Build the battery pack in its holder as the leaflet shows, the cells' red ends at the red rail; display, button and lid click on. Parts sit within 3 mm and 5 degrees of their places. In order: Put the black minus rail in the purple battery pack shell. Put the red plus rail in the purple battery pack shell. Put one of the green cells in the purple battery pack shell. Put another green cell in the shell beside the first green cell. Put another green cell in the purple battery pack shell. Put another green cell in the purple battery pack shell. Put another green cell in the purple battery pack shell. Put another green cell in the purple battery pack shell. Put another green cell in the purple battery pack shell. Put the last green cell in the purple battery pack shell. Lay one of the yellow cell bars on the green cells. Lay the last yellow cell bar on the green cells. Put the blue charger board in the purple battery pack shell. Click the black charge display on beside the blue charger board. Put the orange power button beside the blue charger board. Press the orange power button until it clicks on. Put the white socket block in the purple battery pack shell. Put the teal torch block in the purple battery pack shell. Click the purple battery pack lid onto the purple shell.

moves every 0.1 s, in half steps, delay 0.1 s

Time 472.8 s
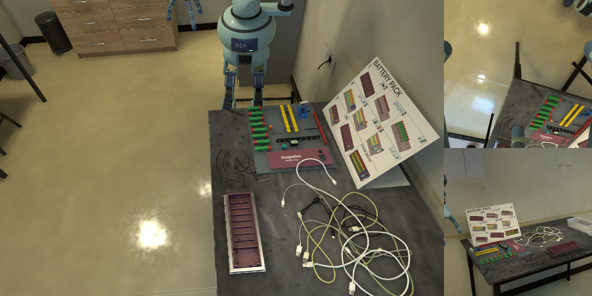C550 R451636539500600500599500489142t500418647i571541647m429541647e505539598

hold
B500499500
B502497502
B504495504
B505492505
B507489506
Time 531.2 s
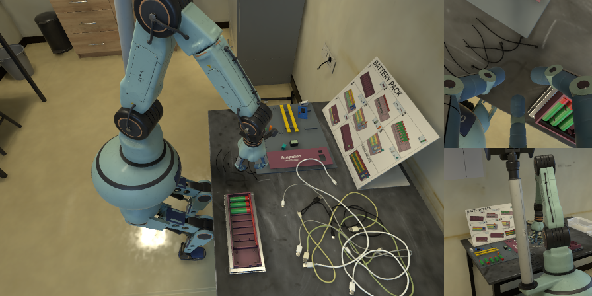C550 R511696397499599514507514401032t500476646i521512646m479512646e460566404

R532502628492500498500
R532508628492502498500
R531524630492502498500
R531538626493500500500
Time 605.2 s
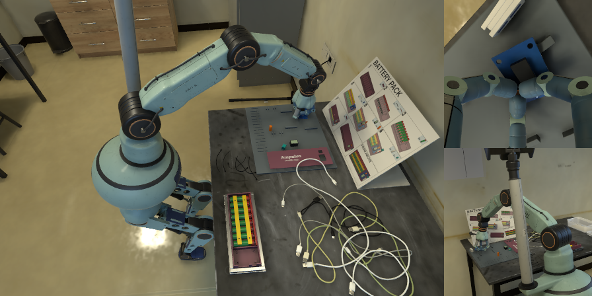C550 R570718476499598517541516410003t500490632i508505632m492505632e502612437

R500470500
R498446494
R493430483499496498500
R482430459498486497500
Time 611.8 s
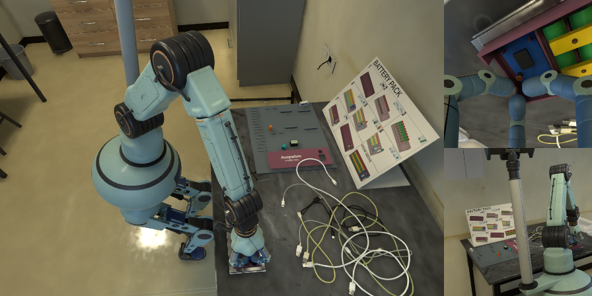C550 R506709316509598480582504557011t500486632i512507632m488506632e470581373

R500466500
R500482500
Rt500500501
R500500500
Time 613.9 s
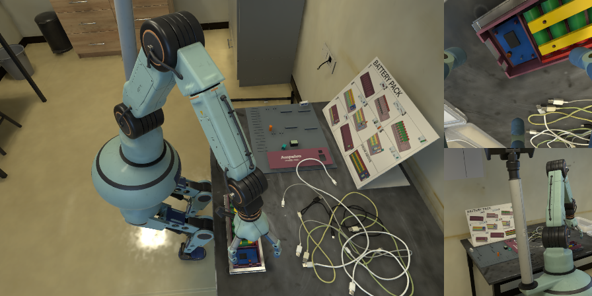C550 R509697323509598481581504559114t500434647i556532647m444532647e466574381

R532496570504490502500t500506500i490494500m510494500
R533500572505490504500t500507500i490494500m510495500
R533500572505490504500t500508500i490494500m510494500
R533500572504492502500t500508500i490494500m510494500
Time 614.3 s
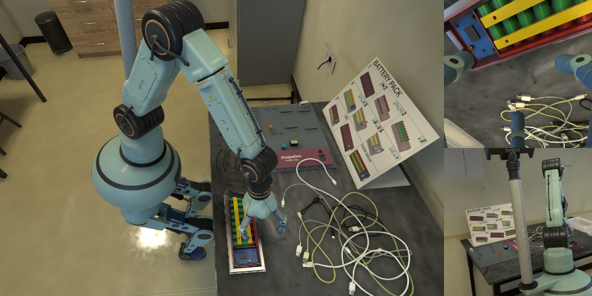C550 R516696338508598484576505565090t500442647i544525647m456526647e466572388

R533500572504492502500t500508500i490494500m510494500
R533500572504490502500t500508500i489494500m511494500
R532500570504490502500t500511500i489494500m511494500
R533500572504490502500t500512500i489494500m511494500
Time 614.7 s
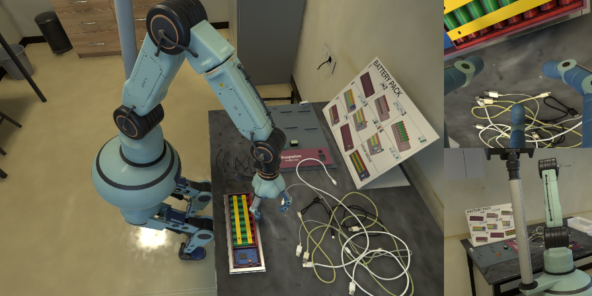C550 R523696354507599486571505570064t500452647i531518647m468518647e467571394

R533500572504492502500t500512500i495497500m506496500
R532500570504492502500t500512500i495497500m505497500
R532500570505490504500t500512500m504498500
R533500572504490502500t500502500i495497499m505497499
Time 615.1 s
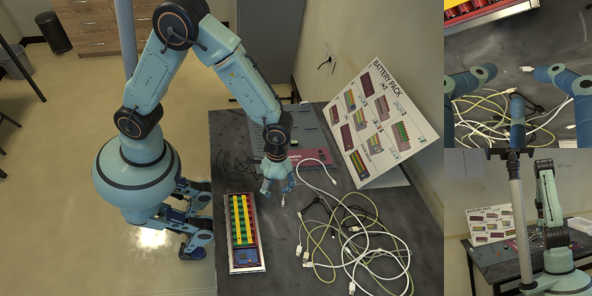C550 R530696369505599489567505574041t500468647i523513647m477513647e469572399

R533500572504490502500t500504498i491495497m509495497
R532500570506490501500t500502499i498499499m502499499
R531502568506492501500t500506499i497498499m504498499
R532500570504492502500t500507499i496498498m505497498
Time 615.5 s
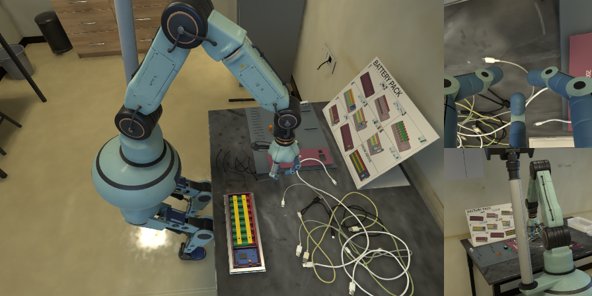C550 R537696385504600492561504579028t500473646i517510645m483510645e472573403

R533500572504490502500t500499501i502501501m498501501
R533500572506490501500t500499501i505503502m494503502
R532500570506492501500t500498501
R533500572504492502500
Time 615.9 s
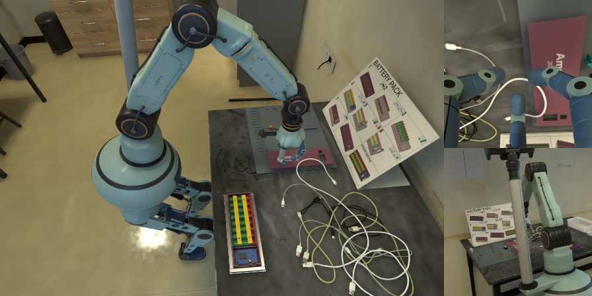C550 R543696400503600494556503583030t500475646i519511646m481511646e476576408

R533502572504490502500
R532504570504490502500
R532510570506492501500
R532524570506492501500
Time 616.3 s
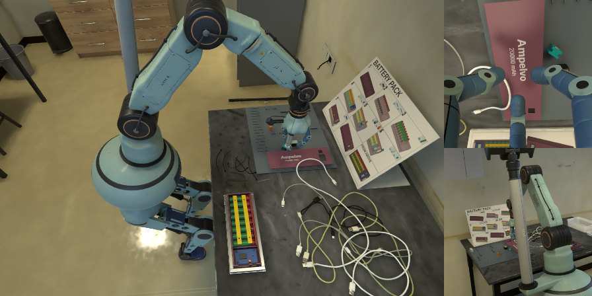C550 R551696416501600497550502587032t500475646i521512647m479512647e481579413

R531540568506490501500
R527554559503492501500
R520552544503494501500
R513536527
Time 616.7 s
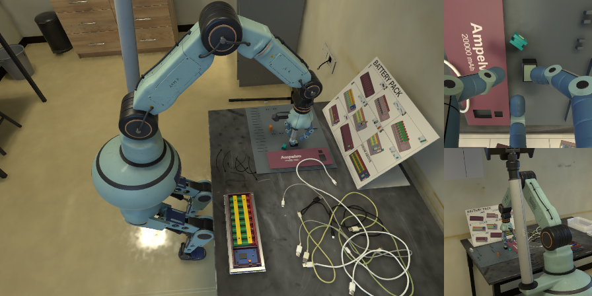C550 R557705430500600499545501590033t500475646i521512647m479512647e489587418

R507520514
R502508506
hold
hold
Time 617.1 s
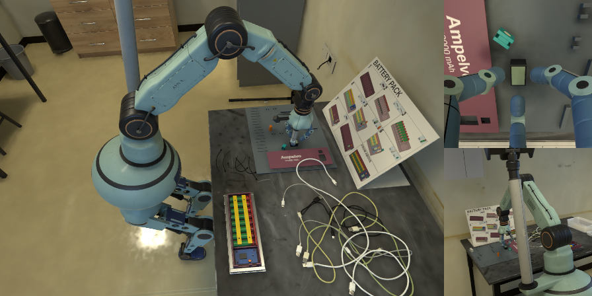C550 R558709433500600500544500590033t500475646i521512647m479512647e492591420

R502512499
R503524501
R501524502
R500516500
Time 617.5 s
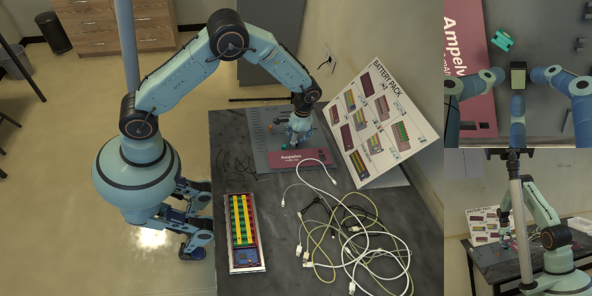C550 R558712433500600500544500590033t500475646i521512647m479512647e493593420

R499508498
hold
hold
Rt500504500i496498500m505498500
hold
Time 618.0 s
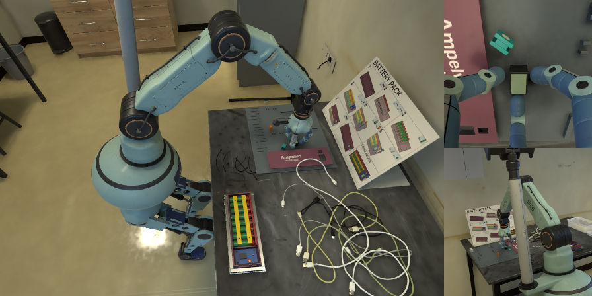C550 R558714433500600500544500590032t500476646i521512647m479512647e494594420

Rt500504500i496497500m505497500
Rt500504500i496498500m504498500
Rt500501500i499499499m501499499
Rt500503498i495497497m505497497
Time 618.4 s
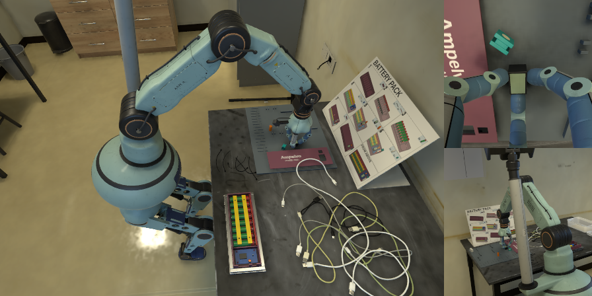C550 R558714433500600500544500590023t500480647i517510647m484510647e494594420

Rt500505498i492495496m508495496
Rt500505498
Rt500505498
Rt500506498
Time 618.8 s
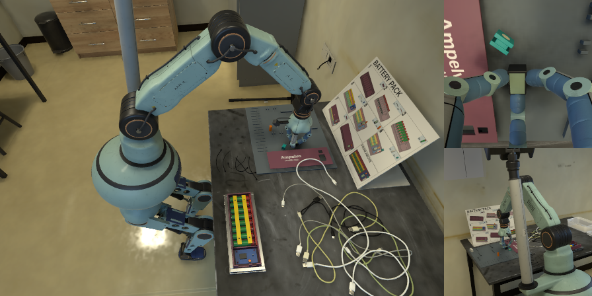C550 R558714433500600500544500590020t500481646i516509646m485508646e494594420

R500498500m507496497
R500488500i492496497
R500472500t500506497m508496496
R494448492i492495496
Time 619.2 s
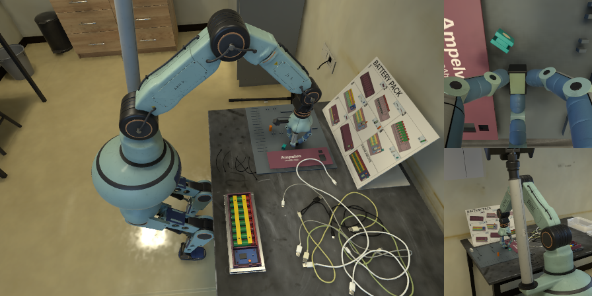C550 R558712433500600500544500590020t500481646i515509646m485508646e494593420

R487430477
R474436450
R464454423t500507497i491494495m509495495
R450476399
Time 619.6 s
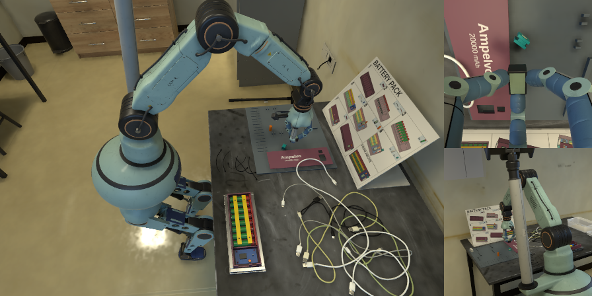C550 R554699425501600500544499590020t500481646i515509646m485508646e487585417

R443490384m509495496
R439498379
R438500378
R437500376
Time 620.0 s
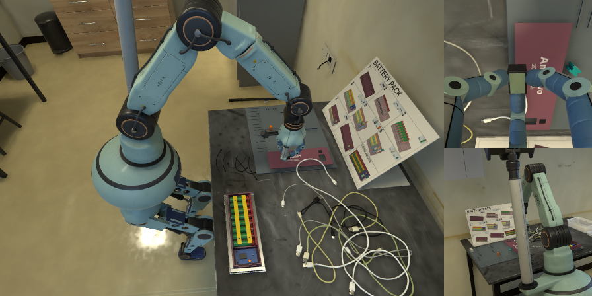C550 R542697401501600501544499590019t500481646i515508646m485508646e478577408

R437500376
R441500378
R439500375
R439500375
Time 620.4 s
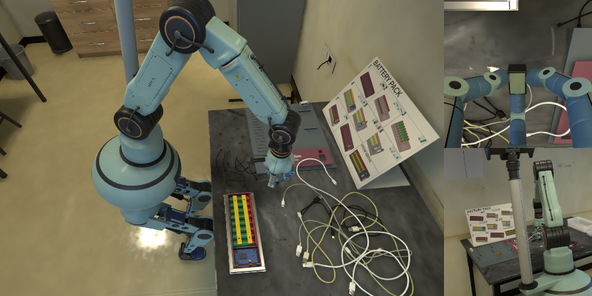C550 R527697370501600501544499590019t500481646i515508646m485508646e471573396

R438500378
R441500381
R439502379
R441504378
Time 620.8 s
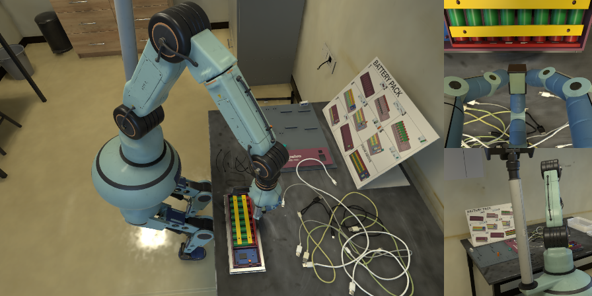C550 R514697344501600501544499590019t500481646i515508646m485508646e468574386

R442508383
R452522402
R463534422
R478534452498498501500
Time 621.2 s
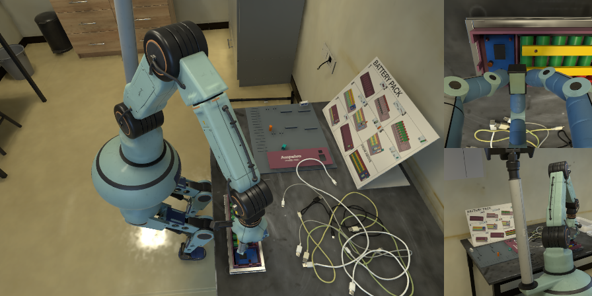C550 R504700324501600501544499590019t500481646i515508646m485508646e468577377

R489524476
R497512492
hold
hold
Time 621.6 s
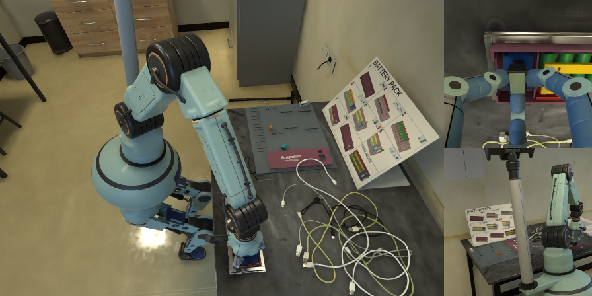C550 R502705320500600500543500590019t500481646i515508646m485508646e469580371

hold
R500502500500502500500
R501508502499502503500
R503510501499502503500
R503510501499504503500
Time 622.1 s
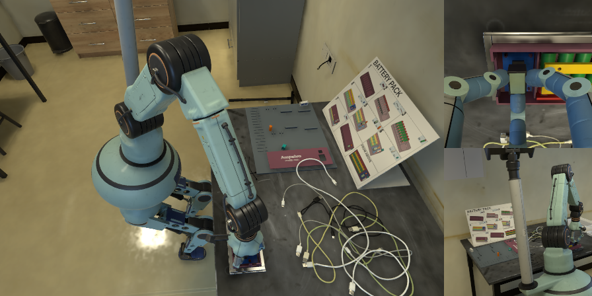C550 R502705320499600500544500590019t500481646i515508646m485508646e469581371

R503510501
R500510500
R500508500
R500508500
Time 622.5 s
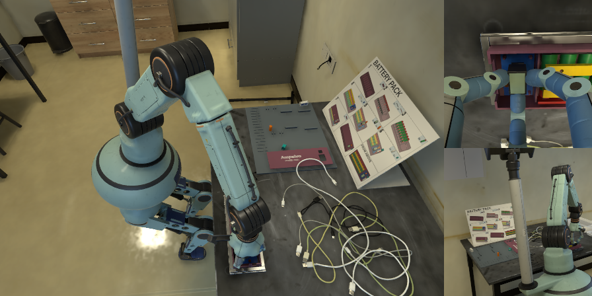C550 R502708320498600500545501589019t500481646i515508646m485508646e470582370

R500508500
R500508500
R500506500
R500500500
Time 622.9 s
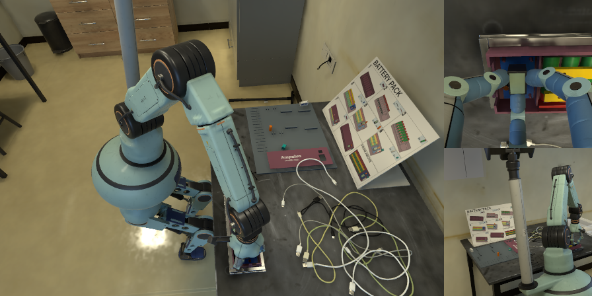C550 R502709320498600500545501589019t500481646i515508646m485508646e471583369

hold
hold
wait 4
R500504500t500513494i485490491m514491492
R500506500t500520489i477485484m522487485
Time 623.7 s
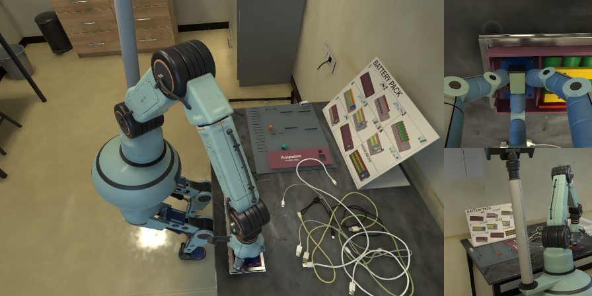C550 R502709320498600500545501589019t500481646i515508646m486508646e471583369

R500510500m523487485
R500512500m522487486
R500514500
R500516500
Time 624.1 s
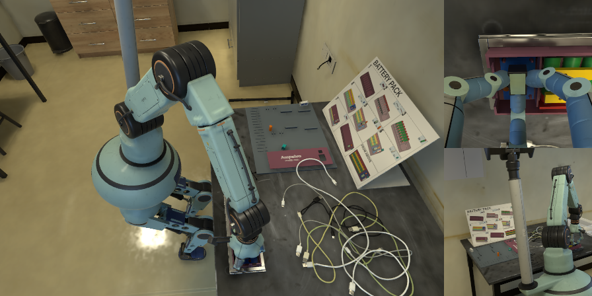C550 R503710320498600500545501589017t500482645i515508645m487508645e471583369

R498516501
R498516501t500518491i476486484m523487484
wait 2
R500512500
R500506500
R500504500
R498500501
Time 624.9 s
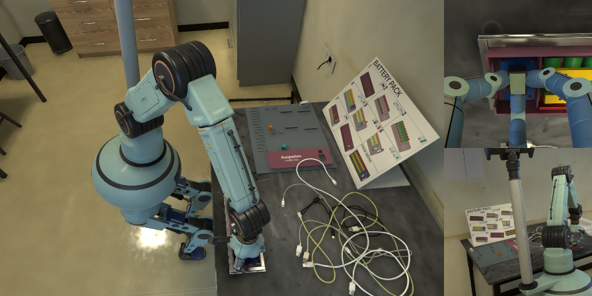C550 R503710320498600500545501589017t500482645i515508645m487508645e471584369

hold
R500500500
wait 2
Rt500510496i487493494m512493494
Rt500500499i499500500m501500500
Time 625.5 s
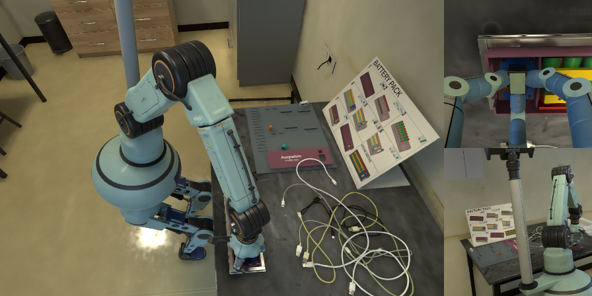C550 R503710320498600500545501589017t500482645i515508645m487508645e471583369

Rt500498500i502501500m498501500
Rt500497500i503501500m497502500
Ri502501499m498501499
hold
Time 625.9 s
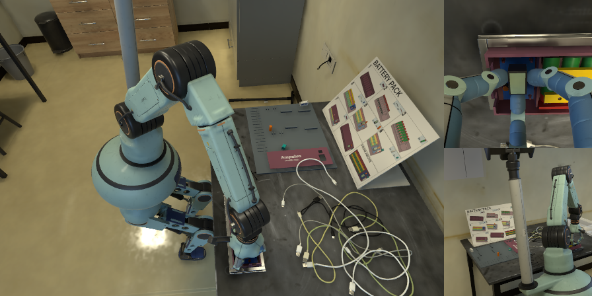C550 R503710320498600500545501589024t500479645i517510646m484509645e471583369

Ri501501500m498501500
Rt500499501i502501501m497502501
R500498500t500498501i503502501m496502501
R500496500t500498501m497502501
R500488500i502501501
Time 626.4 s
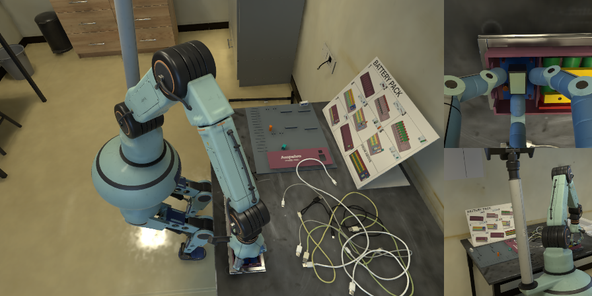C550 R503710320498600500545501589029t500477646i520511646m481511646e471583369

R500478500t500499500m498501501
R502462511t500499500
R507446529
R514444558
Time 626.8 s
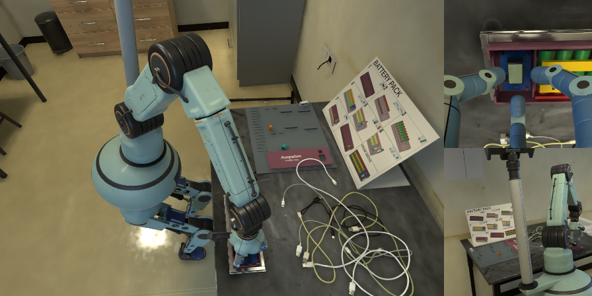C550 R503703321498600500545501589033t500476646i521512647m479512646e470581371

R521460587
R528478611
R534492628502498499500
R535498633
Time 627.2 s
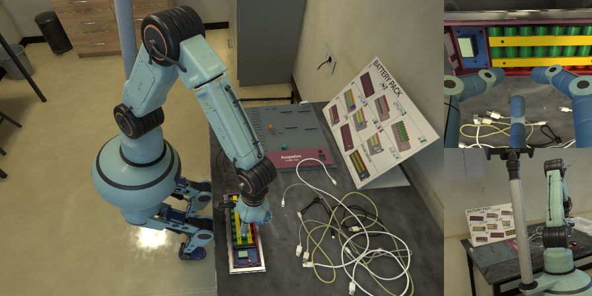C550 R509696345499600499545501589033t500475646i521512647m479512647e466572388

R534500635
R535500637
R535502640
R534502635502500499500
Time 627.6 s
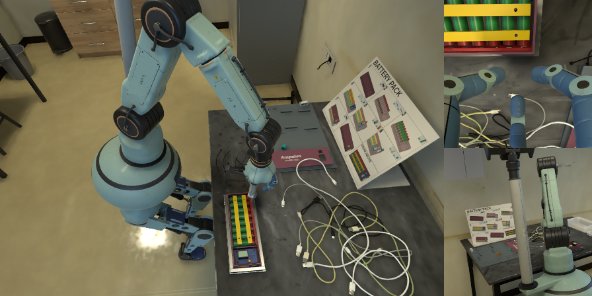C550 R515696371499600499545501590033t500475646i521512647m478512647e464569398

R536500634
R535500637
R534502635
R534502635503498498500
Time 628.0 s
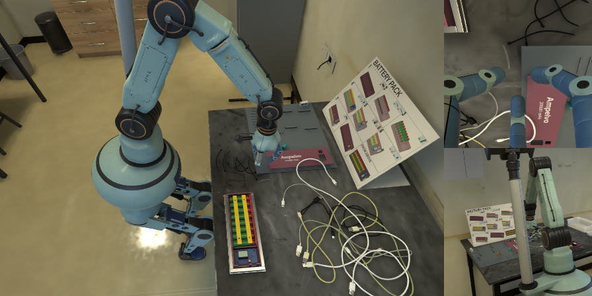C550 R524696404499600499545502590033t500475646i521512647m478512647e466569409

R536502634
R535508637
R537518639
R534532628
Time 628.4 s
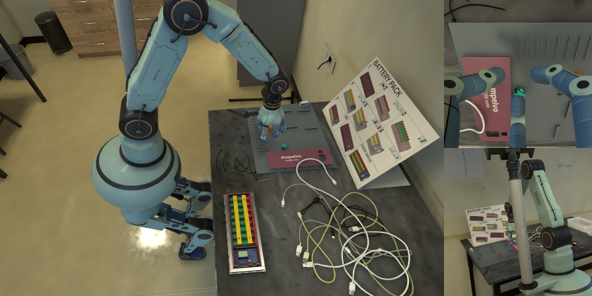C550 R530697430500600499544501590033t500475646i521512647m478512647e470571416

R529546613
R521548587
R515538555
R509522528
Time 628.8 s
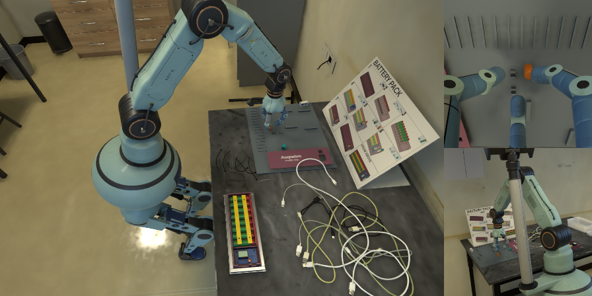C550 R535705452499600499544501590033t500475646i521512647m478512647e479580426

R505510511
hold
hold
hold
R500514500
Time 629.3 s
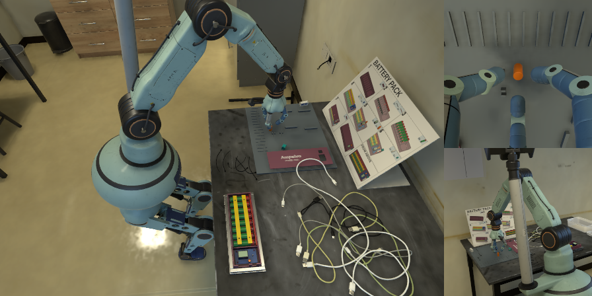C550 R536707454500600500544500590033t500475646i521512647m478512647e481582429

R500526500
R500526500
R500516500
R499508498
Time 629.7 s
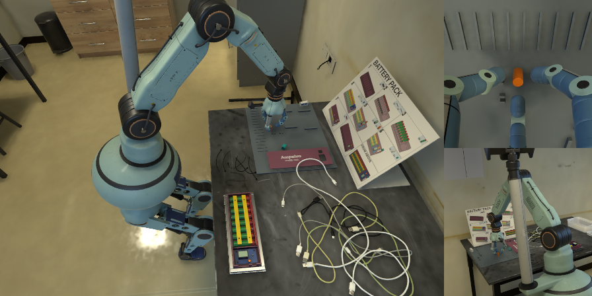C550 R536711454500600500544500590033t500475646i521512647m478512647e483584429

hold
hold
hold
R500502500t500511500i489494500m510494500
hold
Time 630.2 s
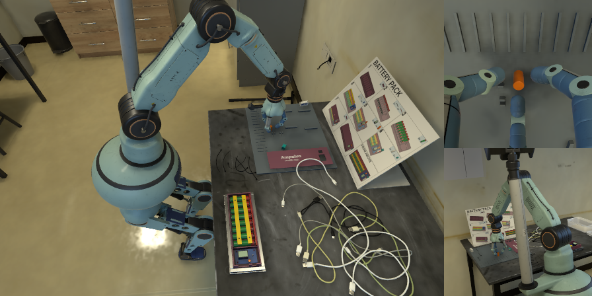C550 R536712454500600500544500590033t500475646i521512647m478512647e484585429

Rt500512500i490494500m511494500
Rt500503499i495497498m505497498
Rt500503500i497498500m504498500
Rt500503499i495497498m504498498
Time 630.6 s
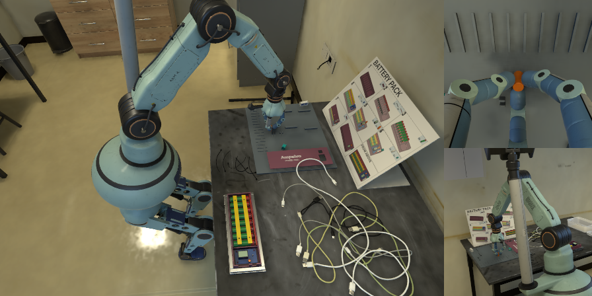C550 R536713454500600500544500590010t500487647i511506647m489506647e484585429

Rt500507497i491495495m508496496
Ri491495494m509495494
Rm508495495
hold
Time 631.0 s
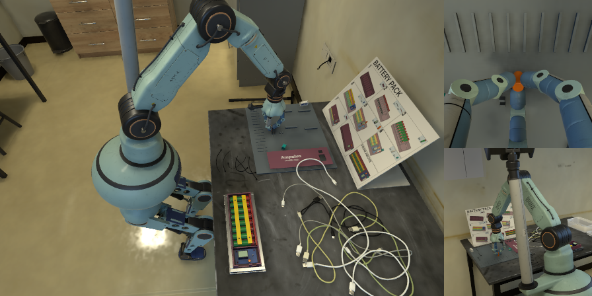C550 R536713454500600500544500590008t500488646i510506647m489506646e484585429

hold
R500496500i492496496
R500486500
R500472500
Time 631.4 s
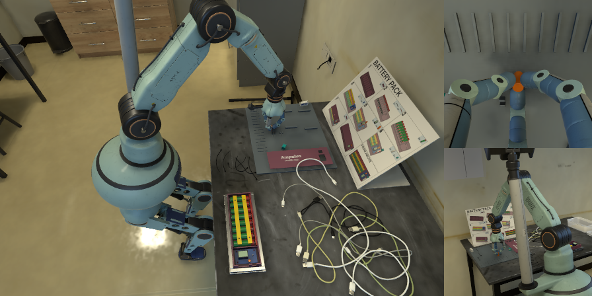C550 R536712454500600500544500590008t500488646i510506646m489506646e483584429

R498450489
R495432474
R489436447
R484454422
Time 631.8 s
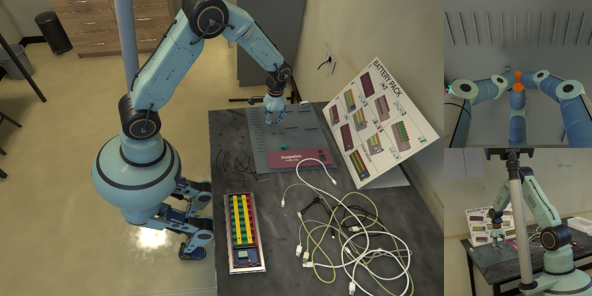C550 R536702451500600500544500590008t500488646i510506646m489506646e478579426

R479474396
R474490378
R472498370
R472500370
